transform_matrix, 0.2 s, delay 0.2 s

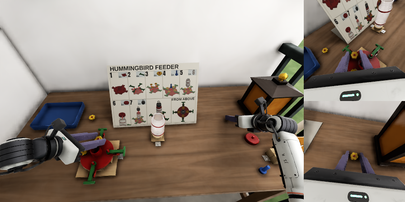R 578 -455 779, 71 -1 -71, -2 -100 0, 43. L 468 193 833, 54 -45 -71, -64 -77 -1, 40. Base. Head -4 44. Camera 152 -6 1339, 72 -5 -69, -7 -100 0
right matrix: 0.706 -0.018 0.708 0.578 -0.012 -1.000 -0.013 -0.455 0.708 0.001 -0.706 0.779; gripper: 0.043
left matrix: 0.539 -0.642 0.545 0.468 -0.457 -0.767 -0.451 0.193 0.707 -0.005 -0.707 0.833; gripper: 0.040
base: 0.000 0.000 0.000
head: -0.070 0.768

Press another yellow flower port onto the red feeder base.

right matrix: 0.704 -0.019 0.710 0.578 -0.011 -1.000 -0.015 -0.455 0.710 0.003 -0.704 0.779; gripper: 0.000
left matrix: 0.540 -0.642 0.544 0.467 -0.456 -0.767 -0.452 0.193 0.707 -0.004 -0.707 0.835
head: -0.068 0.768
